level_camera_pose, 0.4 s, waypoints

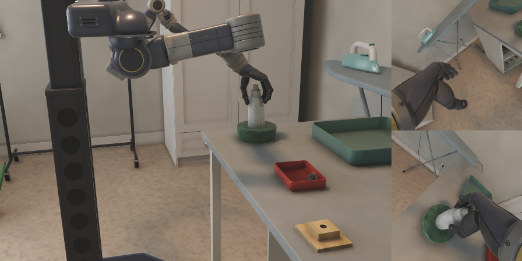R 200 373 1480, 5 100 1, 97 -5 24, 45, tips 14 19 124, 21 78 125, 4 79 125, -12 72 121, -27 74 110. L -50 265 1866, 0 100 0, -98 0 -21, 73, tips 15 -3 124, 21 -91 125, 4 -91 125, -12 -92 122, -28 -93 108. Base. Camera 1312, -1 31 95, 100 2 0
R550593620505600501597495524045t500500500i500500500m500500500r500500500l500500500 L488566716500600500402500479073t500500500i500500500m500500500r500500500l500500500 B500500500

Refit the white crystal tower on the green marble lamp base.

R551594620501600500597499524030t502532490i499479496m500488497 Ll500499500
